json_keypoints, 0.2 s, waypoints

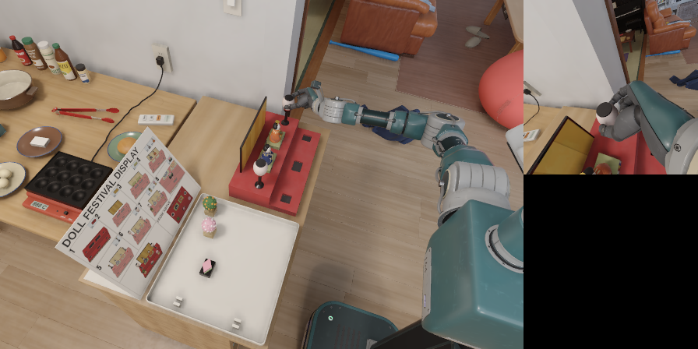R 535 -622 182, 82 0 -58, -1 -100 0, 28, tips 16 17 124, 15 74 125, 6 45 62, -10 42 56, -22 42 51. Base. Camera 379 319 1004, 15 -57 -81, -95 -31 5
{"arm": {"points": [437.6, -622.0, 251.1, 535.6, -598.4, 181.7, 535.3, -646.4, 181.7], "thumb": [15.7, 16.5, 124.4], "index": [15.5, 74.2, 125.2], "middle": [6.5, 44.8, 62.4], "ring": [-10.5, 42.1, 56.1], "little": [-21.9, 41.6, 50.8]}, "base": [0.0, 0.0, 0.000]}

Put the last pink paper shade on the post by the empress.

{"arm": {"points": [437.6, -621.2, 246.0, 535.6, -605.1, 176.6, 535.4, -638.1, 176.5], "thumb": [15.7, 25.7, 123.3], "index": [15.9, 66.4, 123.8], "middle": [6.5, 44.8, 62.3], "ring": [-10.7, 42.4, 55.8], "little": [-21.5, 41.6, 50.8]}}
